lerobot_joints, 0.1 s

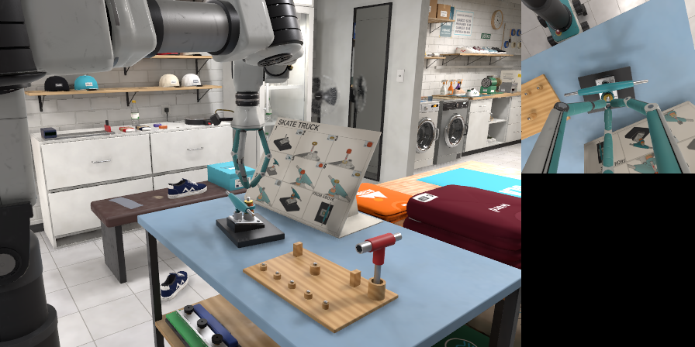R joints 95 -7 -107 54 -76 78 -161, 555 194 139, 0 0 -100, 76 64 0, 9, tips 0 -11 199, 10 5 199, -9 5 199. Torso joints 445. Base. Camera 28 -695 437, 52 82 -25, 84 -54 0
{"j1.pos": 94.9, "j2.pos": -7.2, "j3.pos": -107.3, "j4.pos": 53.7, "j5.pos": -75.7, "j6.pos": 78.3, "j7.pos": -161.4, "grip.pos": 5, "thumb_x.pos": 0.0, "thumb_y.pos": -10.9, "thumb_z.pos": 198.6, "index_x.pos": 10.1, "index_y.pos": 5.5, "index_z.pos": 198.8, "middle_x.pos": -9.1, "middle_y.pos": 5.4, "middle_z.pos": 198.9, "t1.pos": 444.6, "forward.pos": 0.0, "left.pos": 0.0, "turn_left.pos": 0.0}

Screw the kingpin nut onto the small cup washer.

{"j1.pos": 93.2, "j2.pos": -7.4, "j3.pos": -108.1, "j4.pos": 53.2, "j5.pos": -76.5, "j6.pos": 76.8, "j7.pos": -161.5, "grip.pos": 0, "thumb_x.pos": 0.0, "thumb_y.pos": -2.0, "thumb_z.pos": 195.7, "index_x.pos": -1.5, "index_y.pos": -1.4, "index_z.pos": 194.3, "middle_x.pos": 2.6, "middle_y.pos": -1.5, "middle_z.pos": 193.9, "t1.pos": 444.6, "forward.pos": -0.1, "left.pos": 0.0, "turn_left.pos": 0.0}
